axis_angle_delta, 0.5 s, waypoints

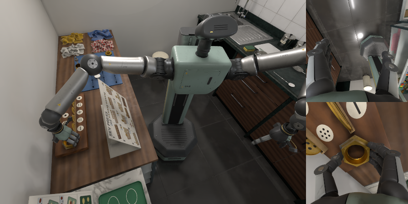R 363 -757 846, -2 1 -100, 22 98 1, 63, tips 0 -43 145, 23 34 147, 0 37 147, -23 36 147. L 435 372 935, 0 0 -100, 0 -100 0, 126, tips 0 76 145, 23 -74 147, 0 -74 147, -23 -74 147. Base. Camera 741 -310 1706, -61 5 -79, 4 100 4

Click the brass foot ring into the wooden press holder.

right position: 0.0 0.0 0.2; rotation: 0.08 0.08 0.99 1.8; gripper: 6.7; thumb: 0.0 -0.3 0.0; index: 0.0 0.3 0.0; middle: 0.0 0.3 0.0; ring: 0.0 0.2 0.0
left position: 0.0 0.0 0.0; rotation: -0.76 -0.65 -0.03 0.1
base: 0.0 0.0 0.0
